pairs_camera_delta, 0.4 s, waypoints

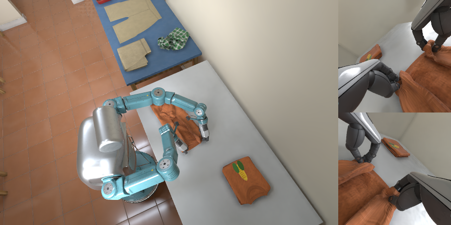R 98 239 1339, 19 40 90, 66 62 -41, 0, tips 17 43 122, 22 57 126, 3 56 124. L 228 167 1359, 5 49 87, -37 -80 47, 0, tips 16 -46 121, 22 -57 126, 5 -54 124. Base. Camera 2118, -12 -45 -88

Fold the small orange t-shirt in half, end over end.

R: position x=-8 y=-18 z=-18 rotation rx=+0.0 ry=-0.1 rz=+0.0 thumb thumb_x=+3 thumb_y=+29 thumb_z=-16 index index_x=-3 index_y=-26 index_z=-13 middle middle_x=+1 middle_y=-12 middle_z=-6 | L: position x=-8 y=-19 z=-18 rotation rx=+0.2 ry=-0.1 rz=+0.0 thumb thumb_x=+4 thumb_y=-26 thumb_z=-15 index index_x=-3 index_y=+25 index_z=-12 middle middle_x=+0 middle_y=+9 middle_z=-4 | base forward=+0 left=+0 turn_left=+0.0
